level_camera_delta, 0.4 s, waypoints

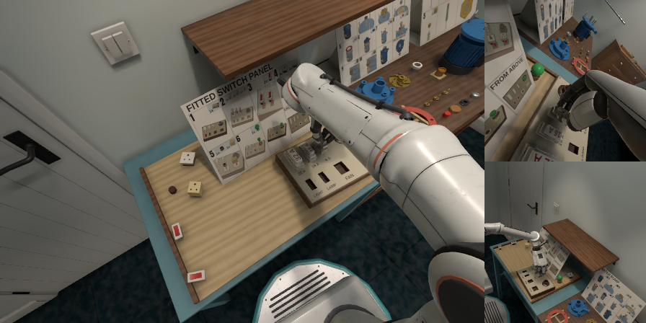R 214 596 435, -2 100 -7, 89 5 45, 8, tips 22 52 176, 34 80 178, 9 81 178, -14 61 79, -31 59 72. Base. Camera 701, -8 85 51, 100 9 0

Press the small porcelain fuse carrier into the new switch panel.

R495506497503499492492t505532487i495484494m499485493r500500500l501500500 B500500500
